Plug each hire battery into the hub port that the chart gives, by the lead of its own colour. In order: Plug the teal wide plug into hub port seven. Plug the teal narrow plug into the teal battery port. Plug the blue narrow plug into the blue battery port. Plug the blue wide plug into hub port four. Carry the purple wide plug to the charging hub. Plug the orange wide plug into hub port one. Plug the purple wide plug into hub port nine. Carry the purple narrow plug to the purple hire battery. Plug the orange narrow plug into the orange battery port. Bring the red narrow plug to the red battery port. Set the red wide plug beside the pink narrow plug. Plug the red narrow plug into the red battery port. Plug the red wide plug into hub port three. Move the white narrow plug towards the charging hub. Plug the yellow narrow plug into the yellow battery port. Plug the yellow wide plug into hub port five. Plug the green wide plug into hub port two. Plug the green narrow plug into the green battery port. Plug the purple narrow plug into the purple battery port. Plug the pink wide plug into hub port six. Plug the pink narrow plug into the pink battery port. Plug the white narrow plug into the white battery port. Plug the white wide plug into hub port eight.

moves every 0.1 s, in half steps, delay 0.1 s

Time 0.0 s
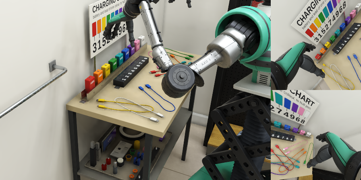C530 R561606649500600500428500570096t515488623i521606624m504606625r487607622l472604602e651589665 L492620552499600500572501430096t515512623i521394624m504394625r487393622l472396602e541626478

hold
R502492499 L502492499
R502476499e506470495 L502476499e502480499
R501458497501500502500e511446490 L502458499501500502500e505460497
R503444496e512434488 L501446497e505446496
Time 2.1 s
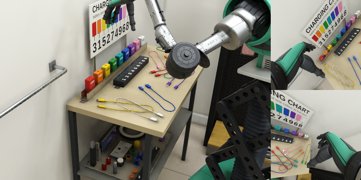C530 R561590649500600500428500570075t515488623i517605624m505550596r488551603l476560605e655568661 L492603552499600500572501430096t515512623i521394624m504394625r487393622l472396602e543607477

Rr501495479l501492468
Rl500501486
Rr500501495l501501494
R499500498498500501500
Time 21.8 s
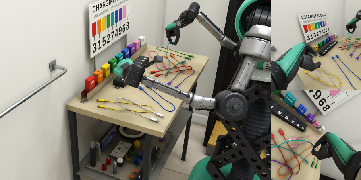C530 R555655640513598517420500559003t516534624i516559626m507545562r490543556l478542551e639652613 L504648528518579559553542427014t515474625i515433625m506456575r490460566l478461559e585644472

R430488492470492525500t504528488i504471487e478482543
R429488493470492525500e480482542
R429488493469492523500e481480544
R430488492468492521500e481480544
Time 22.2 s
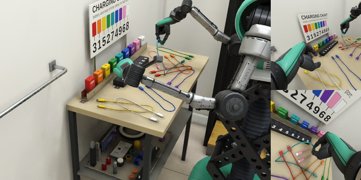C530 R539652638496600496416499555003t516534624i516559627m507545562r490543556l478542551e634649622 L504648528518579559553542427014t515474625i515433625m506456575r490460566l478461559e585643472

R430490492468492521500e481478541
R429492495468492521500e478480530
R429490493466492522500e479478525
R436496494470492520500e480482518
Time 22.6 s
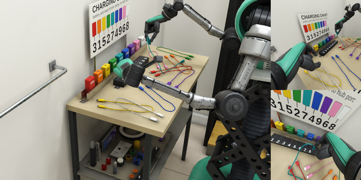C530 R523650635482594472413498550003t516534624i516559627m507545562r490543556l478542551e628644630 L504648528518579559553542427014t515474625i515433625m506456575r490460566l478461559e585643472

R447508495475494518500e485488511
R463526497480496514500e498494510
R479542498486498508500e509500509
R492554501492498506500e516506501
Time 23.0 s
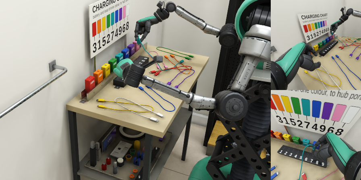C530 R512650633474585455411497546003t516534624i516559627m507545562r490543556l478542551e625641633 L504648528518579559553542427014t515474625i515433625m506456575r490460566l478461559e585643472

R499562503495498504500t503524491i505474489
R503560501496500502500t502516494i503482493
R502558499496500502500t502514496i503485495
R502548499496500502500
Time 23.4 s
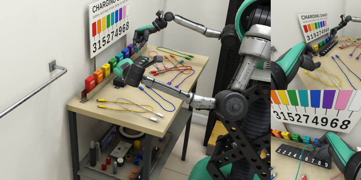C530 R510662633471581449411496545003t516534624i515559627m507545562r490543556l478542551e628642632 L504648528518579559553542427014t515474625i515433625m506456575r490460566l478461559e585643472

R501532502i502485495
R501518502498500501500t502515495
hold
hold
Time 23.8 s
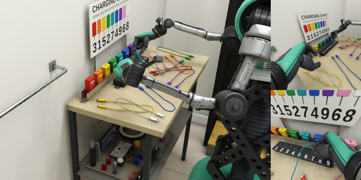C530 R511670633471580448411496545004t516534625i516559627m507545562r490543556l478542551e629643631 L504648528518579559553542427014t515474625i515433625m506456575r490460566l478461559e585643472

hold
hold
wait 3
R500510500496494506500
R501518502494492511500
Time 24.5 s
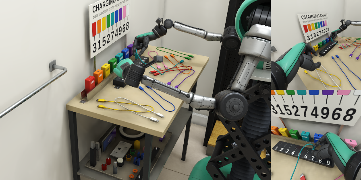C530 R511670633471580447411496545004t516534624i515559627m507545562r490543556l478542551e629643631 L504648528518579559553542427014t515474625i515433625m506456575r490460566l478461559e585643472

R502518504495494509500t502516495i503484495
R501512502t501515495i502485495
R500508500500496500500
R501508497500494500500
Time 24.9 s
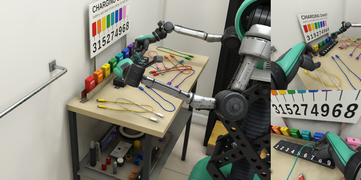C530 R511673634469577444409493541004t516534624i516560627m507545562r490543556l478542551e630644631 L504648528518579559553542427014t515474625i515433625m506456575r490460566l478461559e585643472

R500510500500494500500
R501510502500496500500t501516495i503483494
R501510502500496500500t501518494i503481493
R502510499t501521492i504478491
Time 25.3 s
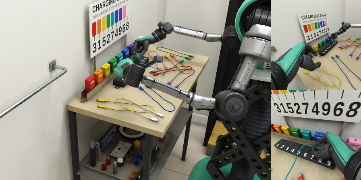C530 R511674633471576443408492537003t516534624i515559627m507545562r490543556l478542551e629643632 L504648528518579559553542427014t515474625i515433625m506456575r490460566l478461559e585643472

Rt501523491i504476490
R501508497t501526489i505473489
Rt501528488i504471487
hold
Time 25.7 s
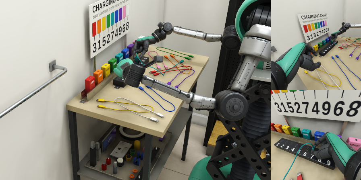C530 R511675634471576442407492536003t518534624i519559627m507545562r490543556l478542551e629643632 L504648528518579559553542427014t515474625i515433625m506456575r490460566l478461559e585643472

hold
hold
R501512497501498497500t502532485i506466483
R500516496501496497500t502533484i507465482
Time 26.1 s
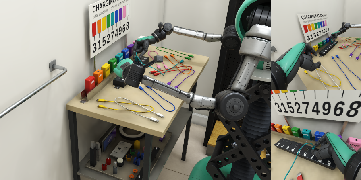C530 R511675633471576442407492536003t517535624i516559627m507545562r490543556l478542551e628643632 L504648528518579559553542427014t515474625i515433625m506456575r490460566l478461559e585643472

R501518497
R503522501i507464481
R504524498
R506524493
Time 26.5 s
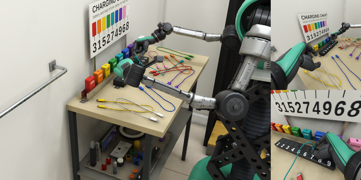C530 R510675633471576442407492535002t518536624i515559627m507545562r490543556l478542551e628642632 L504648527518579559553542427014t515474625i515433625m506456575r490460566l478461559e585643472

R506524495
R503516501
R504514500t498532485
R504514498
